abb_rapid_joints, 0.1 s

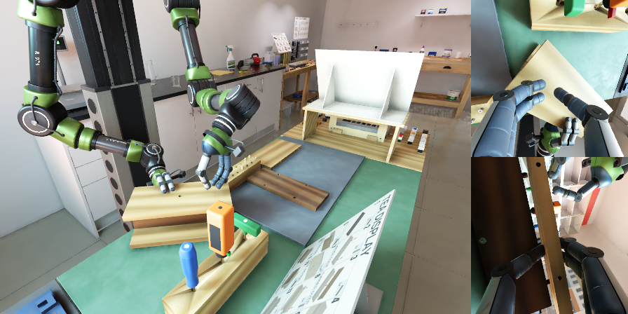R joints -48 -26 93 -70 -64 106, 409 -192 108, 88 -41 23, -22 7 97, 8, tips 0 -13 143, 12 12 146, -12 13 146. L joints -27 22 82 49 -83 113, 530 -129 159, -3 -22 -97, -12 -97 23, 13, tips 0 15 145, 12 -14 147, -12 -14 147. Torso joints 727. Base. Camera 932 -538 534, -55 70 -46, 79 61 -1
T_ROB_R: MoveAbsJ [-47.8,-25.9,92.9,-70.3,-64.1,106.0], vmax, fine, tool0;
T_ROB_R: g_MoveTo 7.6;
T_ROB_R: Set_thumb [0.0,-12.5,143.5];
T_ROB_R: Set_index [11.5,11.9,146.5];
T_ROB_R: Set_middle [-11.5,12.6,146.1];
T_ROB_L: MoveAbsJ [-26.6,21.9,82.1,49.3,-83.5,112.8], vmax, fine, tool0;
T_ROB_L: g_MoveTo 12.7;
T_ROB_L: Set_thumb [0.0,15.5,145.3];
T_ROB_L: Set_index [11.5,-14.3,146.6];
T_ROB_L: Set_middle [-11.5,-14.3,146.7];
Set_torso [726.6];
Set_base [0.0,0.0,0.0];

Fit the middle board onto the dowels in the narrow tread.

T_ROB_R: MoveAbsJ [-47.6,-26.0,92.7,-71.0,-63.5,106.1], vmax, fine, tool0;
T_ROB_R: g_MoveTo 0.0;
T_ROB_R: Set_thumb [0.0,19.6,125.7];
T_ROB_R: Set_index [11.5,-25.1,121.6];
T_ROB_R: Set_middle [-11.5,-24.5,120.4];
T_ROB_L: MoveAbsJ [-26.5,21.9,82.1,49.3,-83.5,112.7], vmax, fine, tool0;
T_ROB_L: g_MoveTo 13.2;
T_ROB_L: Set_thumb [0.0,15.8,145.7];
T_ROB_L: Set_index [11.5,-14.3,146.7];
T_ROB_L: Set_middle [-11.5,-14.7,146.8];
